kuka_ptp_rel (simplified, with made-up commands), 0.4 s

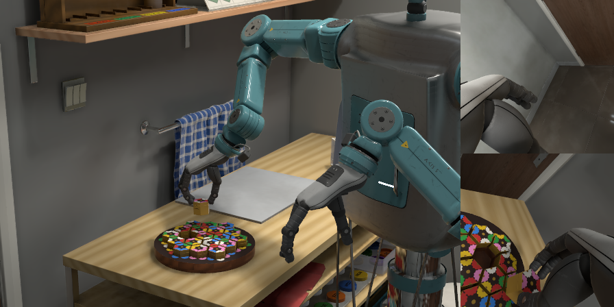R joints 81 88 -124 132 10 -66 106, 320 -426 109, -3 -8 -100, 86 -51 1, 32, tips 15 24 124, 21 71 125, 4 71 125. L joints 32 39 -26 139 30 -106 47, 413 216 258, 0 0 -100, -100 0 0, 96, tips 15 12 123, 21 -106 124, 4 -106 125. Torso joints 349. Base. Camera 1069 1172 767, -44 -85 -29, -89 46 0

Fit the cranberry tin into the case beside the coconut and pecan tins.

R: PTP_REL {A1 -2.77, A2 -16.03, A3 3.29, A4 -8.85, A5 5.76, A6 -5.82, A7 8.55}
R: GRIP(17.4)
L: PTP_REL {A1 0.02, A2 -0.03, A3 -0.04, A4 0.08, A5 -0.03, A6 -0.08, A7 0.04}
